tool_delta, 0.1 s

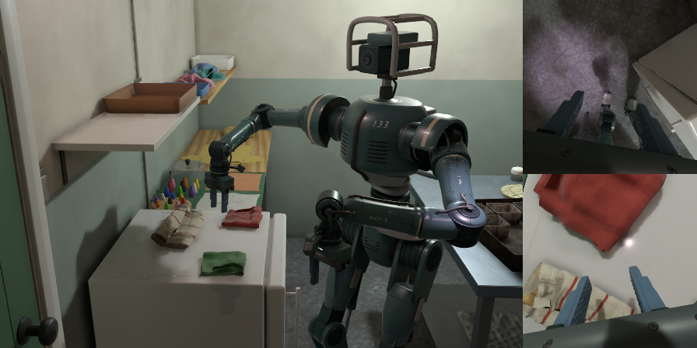R -151 686 1684, -4 100 0, 67 2 -74, 50. L 156 650 1088, 0 100 0, -65 0 76, 67. Base. Camera 773, 0 32 95, 100 0 0

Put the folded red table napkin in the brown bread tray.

R513509501501499516500 L500500500 B500500500
